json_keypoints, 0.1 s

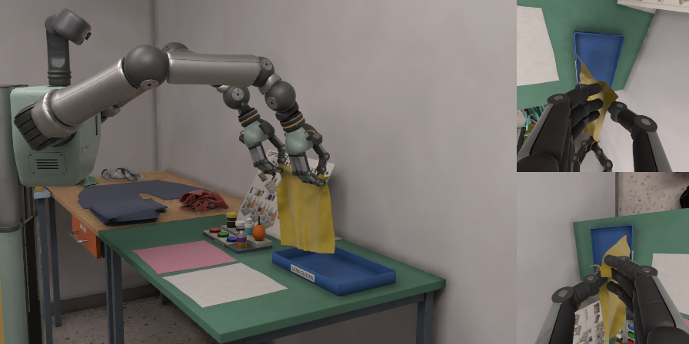R 772 -253 300, 45 13 -88, -77 -44 -46, 0, tips 0 -2 141, 23 11 147, 0 14 149, -23 12 146. L 679 -86 298, 51 -7 -86, 77 49 41, 0, tips 0 10 145, 23 -11 146, 0 -7 142, -23 -11 146. Base. Camera 546 -1745 566, 5 98 -17, 100 -5 0
{"right": {"points": [718.1, -268.3, 405.8, 780.2, -248.6, 304.5, 764.8, -257.5, 295.3], "thumb": [0.0, -1.6, 140.5], "index": [23.0, 11.2, 147.0], "middle": [0.0, 13.7, 149.4], "ring": [-23.0, 11.8, 146.4]}, "left": {"points": [618.5, -77.7, 401.0, 687.1, -81.1, 302.1, 671.8, -90.9, 293.8], "thumb": [0.0, 10.3, 144.7], "index": [23.0, -11.3, 146.5], "middle": [0.0, -7.3, 142.4], "ring": [-23.0, -11.1, 146.4]}, "base": [0.0, 0.0, 0.000]}

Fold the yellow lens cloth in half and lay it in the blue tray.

{"right": {"points": [734.3, -263.5, 399.5, 800.9, -244.8, 300.9, 785.9, -253.8, 291.2], "thumb": [0.0, 1.8, 138.8], "index": [23.0, 11.1, 147.0], "middle": [0.0, 2.2, 144.9], "ring": [-23.0, 10.5, 146.6]}, "left": {"points": [635.4, -70.9, 395.7, 706.9, -75.9, 299.0, 691.8, -85.8, 290.4], "thumb": [0.0, 4.3, 141.7], "index": [23.0, -11.5, 146.1], "middle": [0.0, 2.9, 137.4], "ring": [-23.0, -11.3, 146.0]}, "base": [0.1, -0.1, 0.000]}
